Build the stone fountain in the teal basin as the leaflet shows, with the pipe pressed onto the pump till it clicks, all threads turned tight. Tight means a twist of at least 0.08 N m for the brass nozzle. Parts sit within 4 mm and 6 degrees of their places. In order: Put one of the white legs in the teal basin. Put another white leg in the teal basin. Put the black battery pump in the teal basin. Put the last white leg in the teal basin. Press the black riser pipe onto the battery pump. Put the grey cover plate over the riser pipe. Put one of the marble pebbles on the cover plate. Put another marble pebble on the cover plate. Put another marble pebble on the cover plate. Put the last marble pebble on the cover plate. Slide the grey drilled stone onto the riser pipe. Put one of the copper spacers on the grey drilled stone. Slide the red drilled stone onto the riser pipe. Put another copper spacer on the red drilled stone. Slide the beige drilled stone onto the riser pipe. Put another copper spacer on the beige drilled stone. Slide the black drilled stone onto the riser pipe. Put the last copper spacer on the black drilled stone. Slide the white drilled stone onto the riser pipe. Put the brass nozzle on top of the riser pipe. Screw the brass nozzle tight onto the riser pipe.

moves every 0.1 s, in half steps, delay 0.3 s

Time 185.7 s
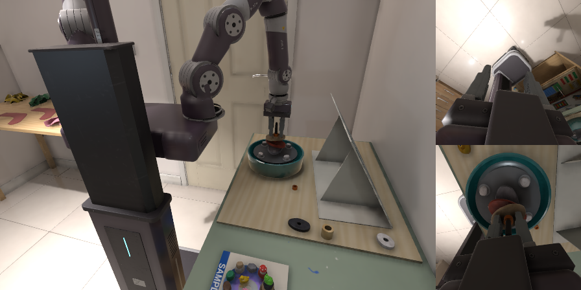C528 R552604463500600500594500466028e534482453 L373593522500600500595500532066e383474491

R487520392500562500500
R489530392500560500500e526518435 Le500500502
R489534390500562502500
R489532392498560500500
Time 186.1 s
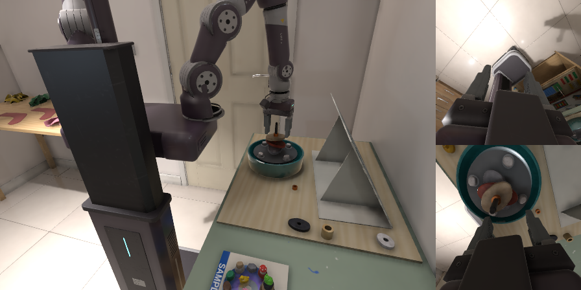C528 R550600450501600500581499442066e531476445 L373594522500600500595500532066e383474491

R493532392498560500500
R495536392500560500500
R501536392500560500500
R503536394500560500500
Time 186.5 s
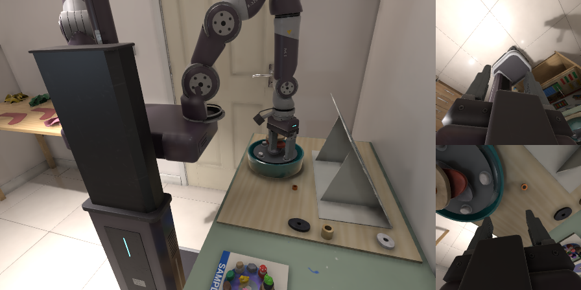C528 R549607427501600500547500412066e537481429 L373593522500600500595500532066e383474491

R507536394500560498500
R509538396500560498500
R508542400500558498500
R508546406498554498500
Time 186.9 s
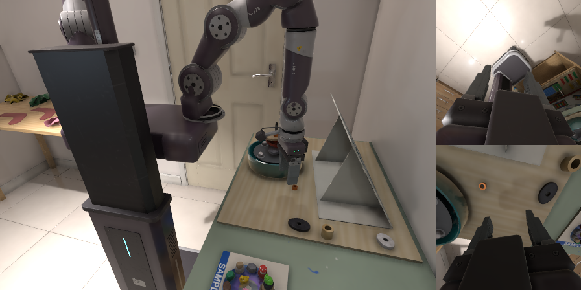C528 R549615403500600500503500400066e540488409 L373593522500600500595500532066e382474491

R504546430498542500500
R503540456498528500500
R500524480498514500500
hold
